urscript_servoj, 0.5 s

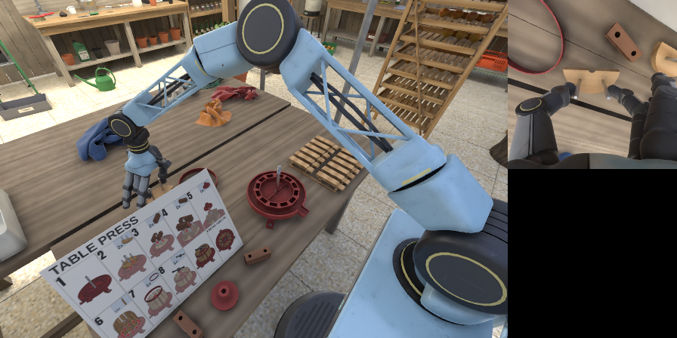R joints 7 60 32 75 -33 55 -76, 855 167 99, -1 2 -100, -31 95 2, 56, tips 0 -42 175, 30 107 170, 0 38 178, -30 107 170. Torso joints 554. Camera 219 372 744, 46 -55 -70, -76 -65 2
servoj([0.1220, 1.0443, 0.5670, 1.3134, -0.5768, 0.9520, -1.3329])
rq_move(161)
set_thumb([0.000, -0.042, 0.175])
set_index([0.030, 0.107, 0.170])
set_middle([0.000, 0.038, 0.178])
set_ring([-0.030, 0.107, 0.170])
set_torso([0.554])

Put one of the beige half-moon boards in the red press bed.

servoj([0.3109, 0.8529, 0.5667, 1.6082, -0.5309, 0.8483, -1.3189])
rq_move(186)
set_thumb([0.000, -0.037, 0.175])
set_index([0.030, 0.105, 0.172])
set_middle([0.000, 0.031, 0.177])
set_ring([-0.030, 0.105, 0.172])
